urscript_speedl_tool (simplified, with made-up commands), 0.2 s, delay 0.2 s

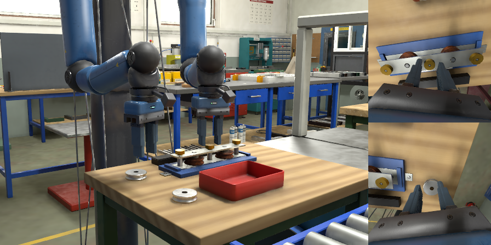R -95 234 955, 0 100 0, -57 0 -82, 36. L 72 239 1090, 0 100 0, -95 0 -32, 36. Base. Camera 1191, 0 17 99, 100 0 0

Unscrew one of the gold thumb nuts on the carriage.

right: speedl(in_tool([0.000, 0.000, 0.000, 0.00, 0.00, 0.00]), a=5)
right: rq_move(157)
left: speedl(in_tool([0.000, 0.000, 0.007, 0.00, 0.00, 0.00]), a=5)
left: rq_move(221)
set_base([0.000, 0.000, 0.00])
